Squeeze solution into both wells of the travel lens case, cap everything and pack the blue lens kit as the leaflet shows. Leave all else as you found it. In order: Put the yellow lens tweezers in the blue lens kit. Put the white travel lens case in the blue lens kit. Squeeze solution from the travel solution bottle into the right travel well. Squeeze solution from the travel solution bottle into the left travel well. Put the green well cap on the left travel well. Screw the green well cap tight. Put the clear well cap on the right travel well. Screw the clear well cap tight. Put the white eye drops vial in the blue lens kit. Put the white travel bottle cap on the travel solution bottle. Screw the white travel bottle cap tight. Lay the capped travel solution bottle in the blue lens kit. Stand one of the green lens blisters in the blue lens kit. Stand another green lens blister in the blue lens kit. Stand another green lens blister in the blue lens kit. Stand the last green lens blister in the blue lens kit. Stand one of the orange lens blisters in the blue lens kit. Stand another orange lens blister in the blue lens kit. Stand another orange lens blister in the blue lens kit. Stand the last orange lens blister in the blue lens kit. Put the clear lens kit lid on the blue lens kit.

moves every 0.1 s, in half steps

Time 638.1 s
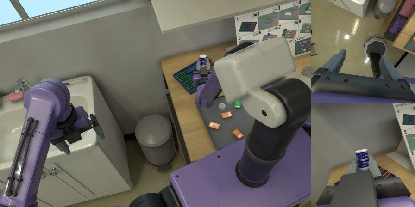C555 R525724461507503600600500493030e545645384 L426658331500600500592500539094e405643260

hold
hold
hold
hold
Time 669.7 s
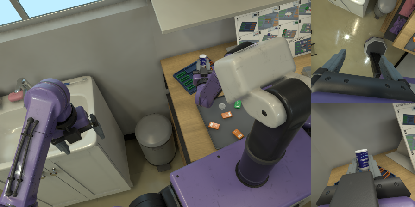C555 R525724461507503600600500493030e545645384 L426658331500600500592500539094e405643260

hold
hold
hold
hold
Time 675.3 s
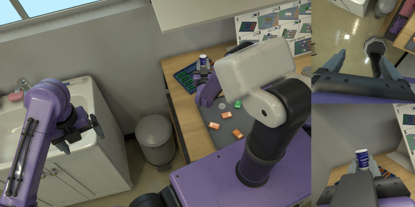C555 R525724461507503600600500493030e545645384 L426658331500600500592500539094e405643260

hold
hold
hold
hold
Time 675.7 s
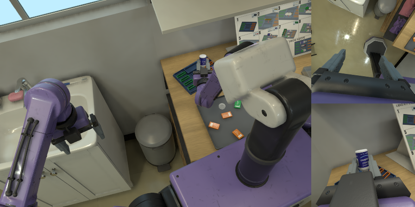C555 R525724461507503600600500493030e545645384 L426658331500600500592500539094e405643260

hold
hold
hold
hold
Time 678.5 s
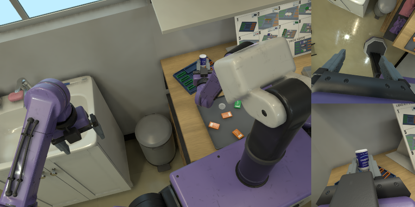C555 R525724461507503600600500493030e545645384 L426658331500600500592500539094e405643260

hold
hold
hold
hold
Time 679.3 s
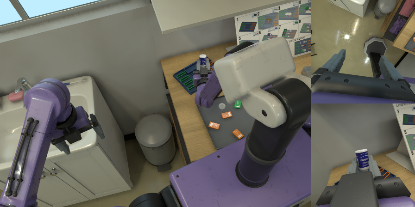C555 R525724461507503600600500493030e545645384 L426658331500600500592500539094e405643260

hold
hold
hold
hold
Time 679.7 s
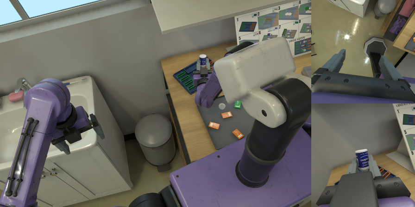C555 R525724461507503600600500493030e545645384 L426658331500600500592500539094e405643260

hold
hold
hold
hold
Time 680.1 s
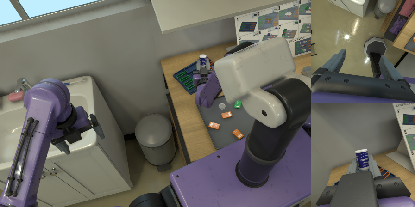C555 R525724461507503600600500493030e545645384 L426658331500600500592500539094e405643260

hold
hold
hold
hold
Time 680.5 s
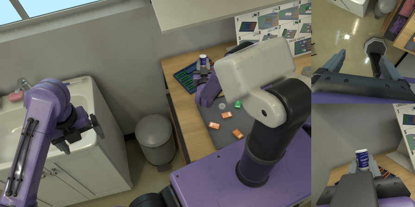C555 R525724461507503600600500493030e545645384 L426658331500600500592500539094e405643260

hold
hold
hold
hold
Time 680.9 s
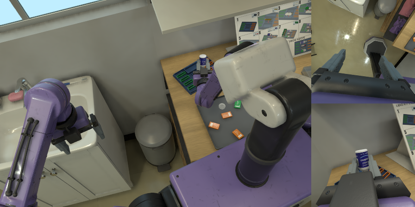C555 R525724461507503600600500493030e545645384 L426658331500600500592500539094e405643260

hold
hold
hold
hold
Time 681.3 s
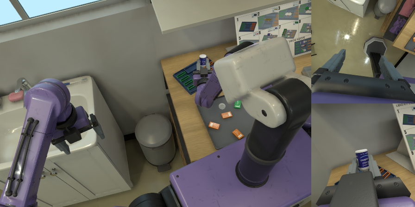C555 R525724461507503600600500493030e545645384 L426658331500600500592500539094e405643260

hold
hold
hold
hold
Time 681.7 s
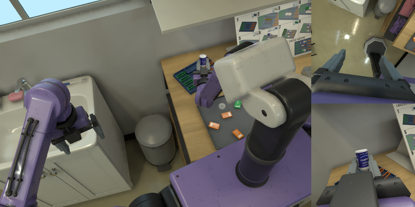C555 R525724461507503600600500493030e545645384 L426658331500600500592500539094e405643260

hold
hold
hold
hold
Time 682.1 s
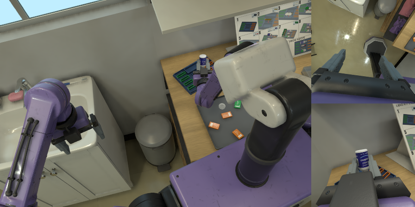C555 R525724461507503600600500493030e545645384 L426658331500600500592500539094e405643260

hold
hold
hold
hold
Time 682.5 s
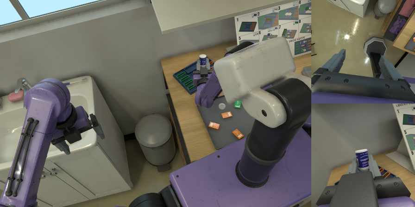C555 R525724461507503600600500493030e545645384 L426658331500600500592500539094e405643260

hold
hold
hold
hold
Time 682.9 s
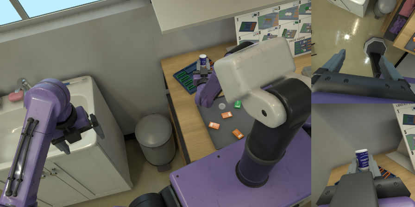C555 R525724461507503600600500493030e545645384 L426658331500600500592500539094e405643260

hold
hold
hold
hold
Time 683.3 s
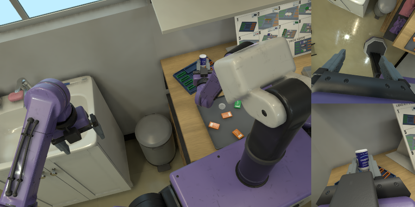C555 R525724461507503600600500493030e545645384 L426658331500600500592500539094e405643260

hold
hold
hold
hold
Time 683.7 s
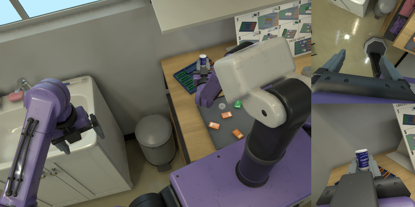C555 R525724461507503600600500493030e545645384 L426658331500600500592500539094e405643260

hold
hold
hold
hold
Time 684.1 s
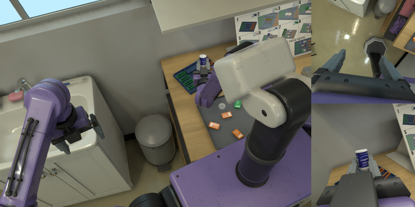C555 R525724461507503600600500493030e545645384 L426658331500600500592500539094e405643260

hold
hold
hold
hold
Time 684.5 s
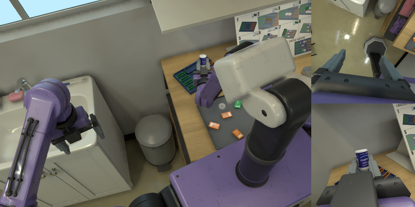C555 R525724461507503600600500493030e545645384 L426658331500600500592500539094e405643260

hold
hold
hold
hold
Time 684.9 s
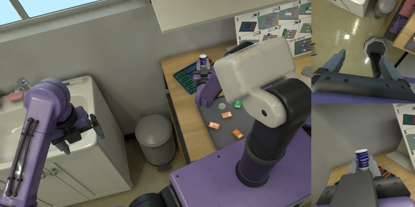C555 R525724461507503600600500493030e545645384 L426658331500600500592500539094e405643260

hold
hold
hold
hold
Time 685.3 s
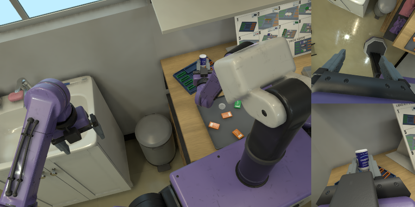C555 R525724461507503600600500493030e545645384 L426658331500600500592500539094e405643260

hold
hold
hold
hold
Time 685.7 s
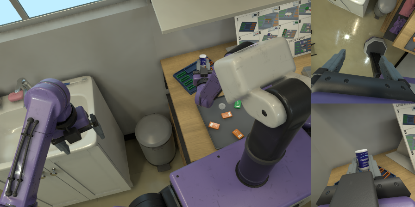C555 R525724461507503600600500493030e545645384 L426658331500600500592500539094e405643260

hold
hold
hold
hold
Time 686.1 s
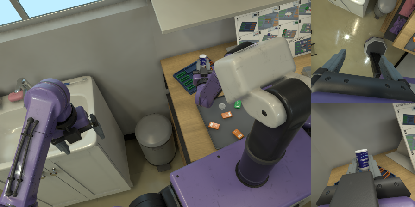C555 R525724461507503600600500493030e545645384 L426658331500600500592500539094e405643260

hold
hold
hold
hold
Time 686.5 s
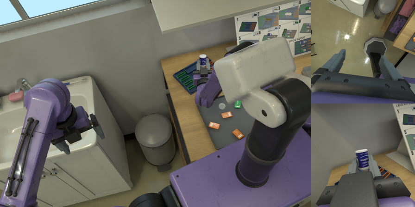C555 R525724461507503600600500493030e545645384 L426658331500600500592500539094e405643260

hold
hold
hold
hold
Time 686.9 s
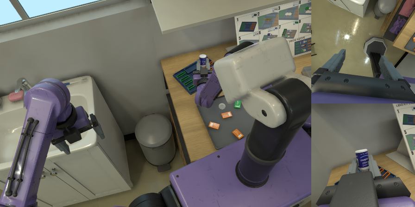C555 R525724461507503600600500493030e545645384 L426658331500600500592500539094e405643260

hold
hold
hold
hold
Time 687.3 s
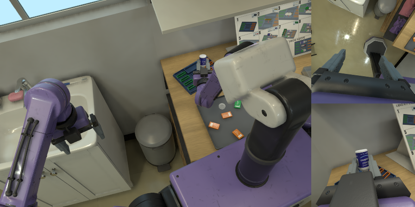C555 R525724461507503600600500493030e545645384 L426658331500600500592500539094e405643260

hold
hold
hold
hold
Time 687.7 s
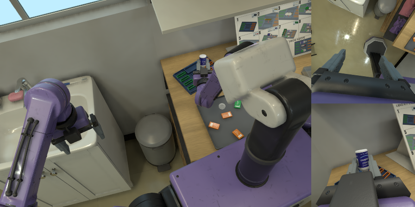C555 R525724461507503600600500493030e545645384 L426658331500600500592500539094e405643260

hold
hold
hold
hold
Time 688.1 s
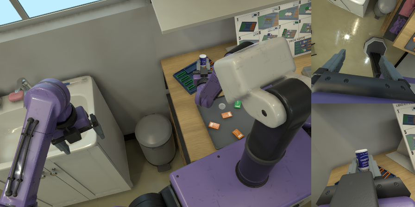C555 R525724461507503600600500493030e545645384 L426658331500600500592500539094e405643260

hold
hold
hold
hold
